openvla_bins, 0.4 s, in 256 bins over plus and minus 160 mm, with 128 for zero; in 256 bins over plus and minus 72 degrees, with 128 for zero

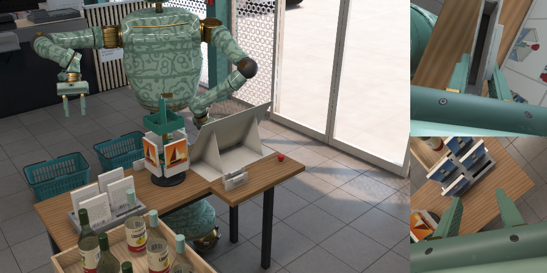R -500 -88 1581, 9 100 -2, -99 9 -11, 49. L 24 -8 2061, 29 67 69, 77 27 -58, 26. Base. Camera 1772, -3 -89 -46

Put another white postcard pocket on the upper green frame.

128 128 128 128 128 128 114 104 75 60 126 72 100 50 128 128 128
